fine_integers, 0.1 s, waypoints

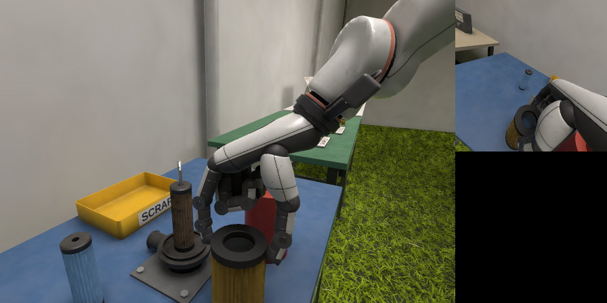R 506 42 150, -1 22 -98, 100 6 0, 53, tips 21 17 177, 21 118 178, 9 64 89, -14 61 79, -31 60 72. Camera 393 319 383, 41 -86 -31, -90 -43 0
50603,4219,15006,-20371,-21710,-2276,5310,2086,1667,17683,2090,11784,17803,891,6430,8939,-1408,6099,7927,-3127,5958,7237

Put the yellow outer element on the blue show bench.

50613,4231,15017,-20376,-21712,-2275,5473,2090,1559,17687,2089,11766,17808,893,6438,8939,-1441,6061,7929,-3070,5957,7250
